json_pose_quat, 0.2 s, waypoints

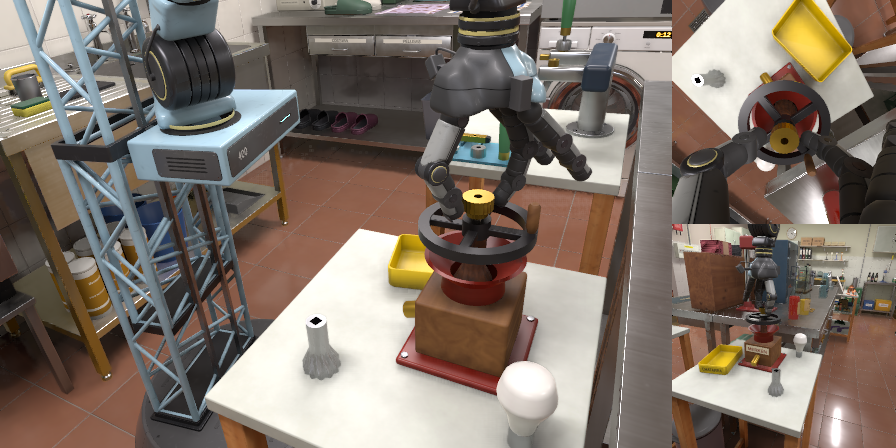R 618 -278 1072, 0 0 -100, 77 64 0, 44, tips 0 -35 176, 30 124 158, 0 32 178, -30 125 157. Camera 647 -838 1357, -31 81 -50, 95 31 -8
{"arm": {"position": [0.618, -0.278, 1.072], "rotation": [0.002, 0.422, 0.907, 0.000], "gripper": 0.044, "thumb": [0.000, -0.035, 0.176], "index": [0.030, 0.124, 0.158], "middle": [0.000, 0.032, 0.178], "ring": [-0.030, 0.125, 0.157]}}

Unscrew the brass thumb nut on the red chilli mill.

{"arm": {"position": [0.618, -0.278, 1.071], "rotation": [0.002, 0.594, 0.804, 0.000], "index": [0.030, 0.124, 0.157]}}
